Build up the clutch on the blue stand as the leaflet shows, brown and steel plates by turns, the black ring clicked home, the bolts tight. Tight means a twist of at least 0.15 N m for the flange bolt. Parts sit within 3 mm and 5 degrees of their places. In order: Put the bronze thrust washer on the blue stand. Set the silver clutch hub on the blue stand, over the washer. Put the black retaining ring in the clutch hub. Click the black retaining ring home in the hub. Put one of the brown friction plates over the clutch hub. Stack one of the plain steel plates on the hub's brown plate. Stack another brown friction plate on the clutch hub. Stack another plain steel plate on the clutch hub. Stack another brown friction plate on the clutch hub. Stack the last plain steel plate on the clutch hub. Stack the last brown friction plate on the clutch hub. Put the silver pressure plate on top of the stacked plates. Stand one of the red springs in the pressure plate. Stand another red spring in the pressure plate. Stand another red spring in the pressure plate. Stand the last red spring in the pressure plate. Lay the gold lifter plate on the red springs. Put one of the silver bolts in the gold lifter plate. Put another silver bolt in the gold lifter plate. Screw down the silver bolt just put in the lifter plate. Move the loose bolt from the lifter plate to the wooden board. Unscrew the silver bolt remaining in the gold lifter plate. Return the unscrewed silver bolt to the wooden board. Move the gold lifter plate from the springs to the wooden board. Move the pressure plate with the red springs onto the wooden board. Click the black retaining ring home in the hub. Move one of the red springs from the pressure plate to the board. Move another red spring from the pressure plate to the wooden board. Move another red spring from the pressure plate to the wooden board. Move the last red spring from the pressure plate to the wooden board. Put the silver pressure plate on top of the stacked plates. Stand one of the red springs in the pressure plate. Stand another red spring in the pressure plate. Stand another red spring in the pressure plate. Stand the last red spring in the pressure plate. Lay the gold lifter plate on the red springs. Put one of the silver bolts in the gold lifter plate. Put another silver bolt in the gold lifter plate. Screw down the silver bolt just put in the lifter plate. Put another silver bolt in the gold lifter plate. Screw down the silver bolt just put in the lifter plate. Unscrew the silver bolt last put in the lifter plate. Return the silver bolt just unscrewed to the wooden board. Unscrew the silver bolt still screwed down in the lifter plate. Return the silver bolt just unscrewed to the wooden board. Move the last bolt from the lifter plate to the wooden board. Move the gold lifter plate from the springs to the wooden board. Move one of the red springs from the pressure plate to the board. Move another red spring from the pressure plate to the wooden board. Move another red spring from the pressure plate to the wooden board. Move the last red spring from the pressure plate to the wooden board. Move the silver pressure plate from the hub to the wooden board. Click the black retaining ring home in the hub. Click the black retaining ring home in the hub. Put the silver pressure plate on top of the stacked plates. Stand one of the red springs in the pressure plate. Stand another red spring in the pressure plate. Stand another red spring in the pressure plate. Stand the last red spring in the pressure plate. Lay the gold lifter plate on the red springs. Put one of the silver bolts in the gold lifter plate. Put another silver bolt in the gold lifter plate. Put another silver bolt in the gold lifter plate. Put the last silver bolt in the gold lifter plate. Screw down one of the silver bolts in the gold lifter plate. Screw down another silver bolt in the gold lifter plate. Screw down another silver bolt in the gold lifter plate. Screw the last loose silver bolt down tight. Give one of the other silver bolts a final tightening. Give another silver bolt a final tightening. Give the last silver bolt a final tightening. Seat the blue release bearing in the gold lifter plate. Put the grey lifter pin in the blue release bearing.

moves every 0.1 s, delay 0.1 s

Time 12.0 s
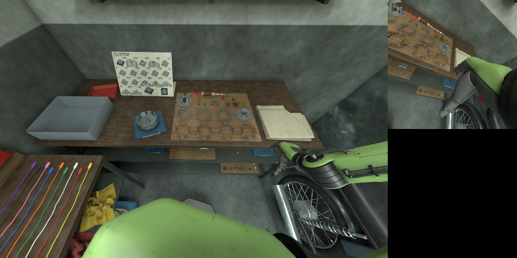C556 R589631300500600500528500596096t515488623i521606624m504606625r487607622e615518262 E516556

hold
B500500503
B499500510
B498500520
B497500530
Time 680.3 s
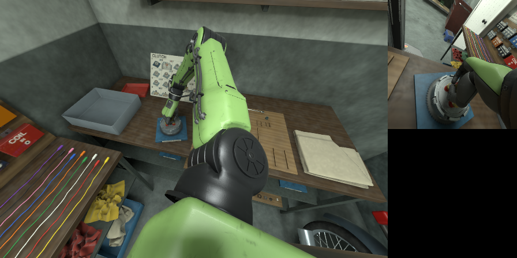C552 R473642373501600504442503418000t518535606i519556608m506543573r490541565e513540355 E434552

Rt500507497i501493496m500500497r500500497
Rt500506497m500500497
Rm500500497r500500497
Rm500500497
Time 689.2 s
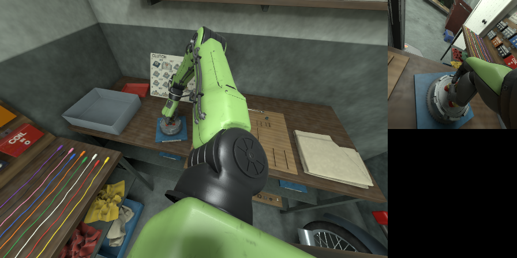C552 R473642373501600504442503418000t517536607i518557609m506543574r490540566e513540355 E434552

Rt500499498i500498498
Rt501503496i501495496m500500498r500500498
Rt501507495i502492495m500500497r500500497
Rt501508495i502492495m500500497
Rt501508496i502492496m500500497r500500497
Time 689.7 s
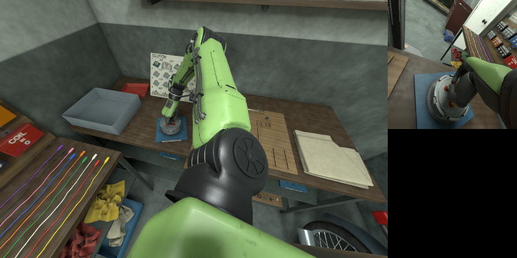C552 R473642373501600504442503418000t518535606i519556608m506544572r490541564e513540355 E434552

Rt500506497i500493497m500500497r500500497
Rt500507497i500493496m500500497
Rm500500497r500500497
Rt500506497i501494496m500500497
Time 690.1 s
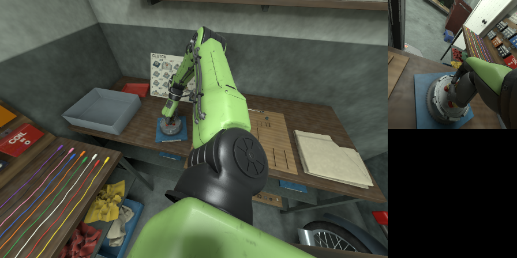C552 R473642373501600504442503418000t518535606i519556608m507544568r490541561e513540355 E434552

Rt500504498i501496497m500500497r500501497
Rm500500497
Rm500501498r500501498
Ri501495498r500501499
hold
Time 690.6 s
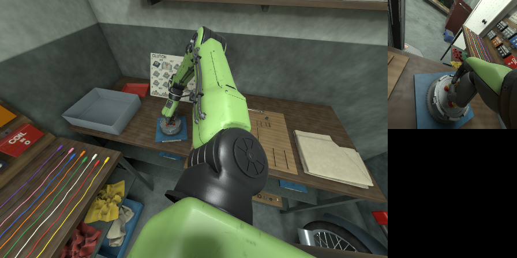C552 R473642373501600504442503418000t518535606i519556608m507544564r490542557e513540355 E434552

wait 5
Rt501509496i501492496m500500501r500500501
Rt500501499i500502499m500500502r500500502
Rt500497500i500505500m500500503r500499502
Rr500499502
Rt501497500m500500502r500499502
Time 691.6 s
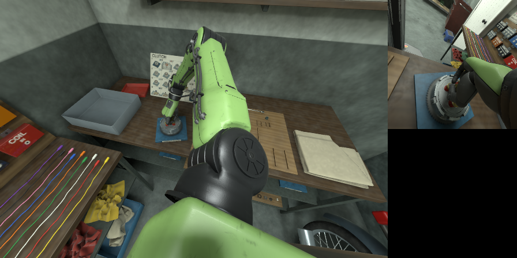C552 R473642373501600504442503418002t518535606i519559608m507545566r490542559e513540355 E434552

Rm500500502r500500502
Rr500500502
Rt501502499i500497499m500500502
Rt501507498i501491497r500500501
Rt501512496i502487495r500500501
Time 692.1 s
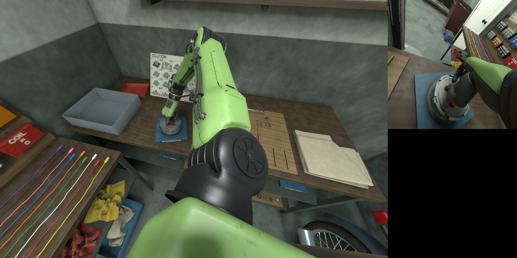C552 R473642373501600504442503418003t519534605i518559608m507544569r490541561e513540355 E434552

Rt498511496i502488495m500500501
Ri502489495
hold
Rt499505498r500500501
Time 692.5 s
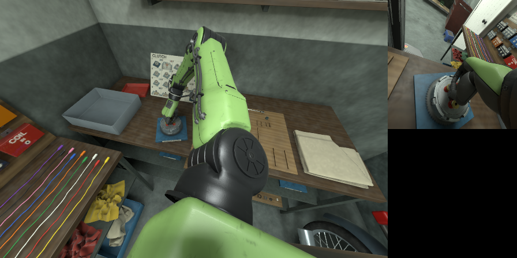C552 R473642373501600504442503418000t518542603i519553607m507544570r490541562e513540355 E434552

hold
Rt498506497
Rm500500501
Rt499507497i501491496
hold
Rt495496502i505500501
Rt493494501i507502500
Rt492493501i507504500
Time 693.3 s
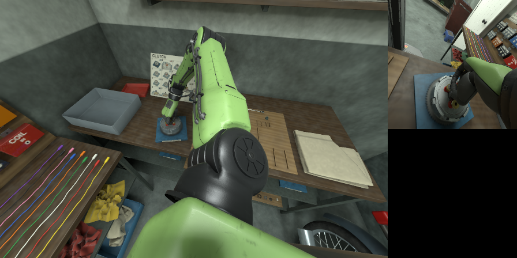C552 R473642373501600504442503418000t515543605i521553608m507544571r490541563e513540355 E434552

Rt497494501
Rt502495501i498504500
Rt508496501i494504500
Rt509497501i491503500
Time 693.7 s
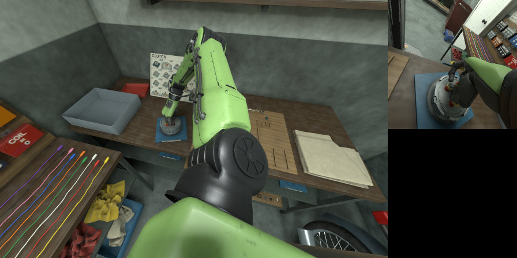C552 R473642373501600504442503418000t510536605i527557608m507544571r490541563e513540355 E434552

Rt507499500i494500500
Rt504504498i498494498
Rt501510496i501489496
Rt501512496i502487495
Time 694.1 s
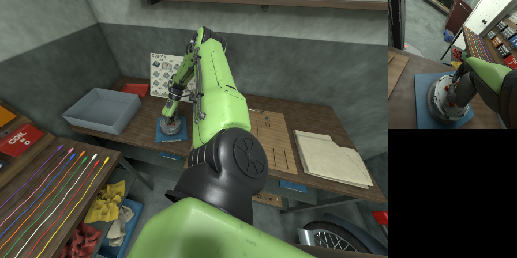C552 R473642373501600504442503418002t519534606i519558608m507544571r490541563e513540355 E434552

Rt498510497i502488495
hold
Rt498505498
hold
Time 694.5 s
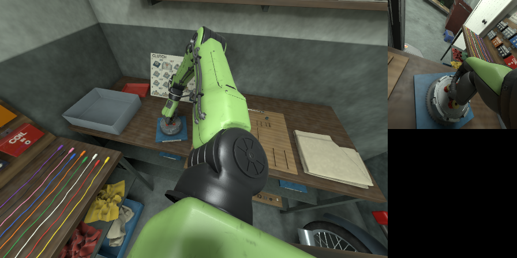C552 R473642372501600504442503418000t518542604i519553608m507544571r490541563e513540355 E434552

Rt499505497
Rt499506497
hold
Ri502491496
Rt499506497
Rt499502499i502495498
Rt496497501i501500499
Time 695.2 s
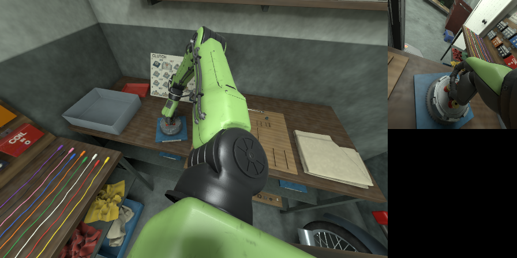C552 R473642373501600504442503418000t516543605i524552608m507544571r490541563e513540355 E434552

Rt493492502i503505501
Rt494492502i503506501
Rt499493501i500506500
Rt505494501i496505500
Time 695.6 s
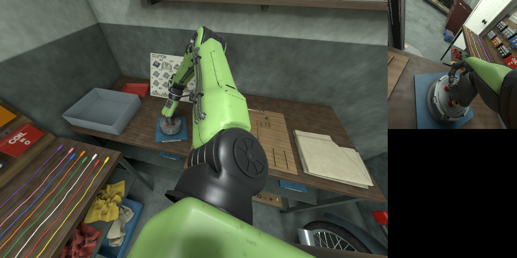C552 R473642373501600504442503418000t510539605i527555608m507544571r490541563e513540355 E434552

Rt508496501i493503500
Rt499500500i501500500
Rt499500500i500501500m500500501r500500501
Rt502499500i497502499m500499503r500499503
